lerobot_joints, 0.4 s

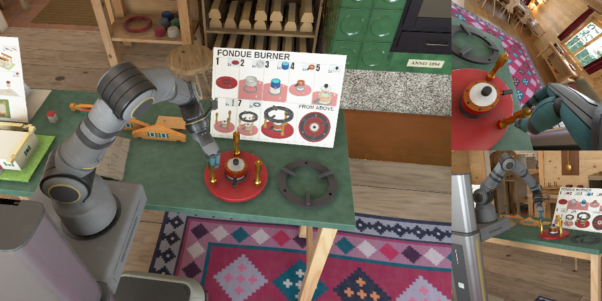R joints 78 36 50 116 117 -76 -29, 286 -261 108, 1 0 -100, -80 -60 -1, 8, tips 11 24 105, 13 53 105, 5 37 54. Torso joints 572. Base. Camera -402 -422 936, 66 12 -74, 14 -99 -3
{"j1.pos": 77.8, "j2.pos": 36.3, "j3.pos": 50.3, "j4.pos": 116.4, "j5.pos": 117.5, "j6.pos": -75.9, "j7.pos": -28.6, "grip.pos": 10, "thumb_x.pos": 11.5, "thumb_y.pos": 24.3, "thumb_z.pos": 104.7, "index_x.pos": 13.0, "index_y.pos": 53.3, "index_z.pos": 105.0, "middle_x.pos": 5.1, "middle_y.pos": 36.6, "middle_z.pos": 54.4, "t1.pos": 571.8, "forward.pos": 0.0, "left.pos": 0.0, "turn_left.pos": 0.0}

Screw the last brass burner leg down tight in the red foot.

{"j1.pos": 74.6, "j2.pos": 48.3, "j3.pos": 42.4, "j4.pos": 92.1, "j5.pos": 146.4, "j6.pos": -91.8, "j7.pos": 4.7, "grip.pos": 0, "thumb_x.pos": 13.8, "thumb_y.pos": 37.5, "thumb_z.pos": 101.3, "index_x.pos": 14.6, "index_y.pos": 43.8, "index_z.pos": 102.4, "middle_x.pos": 5.1, "middle_y.pos": 37.7, "middle_z.pos": 52.7, "t1.pos": 571.6, "forward.pos": 0.1, "left.pos": 0.1, "turn_left.pos": 0.0}
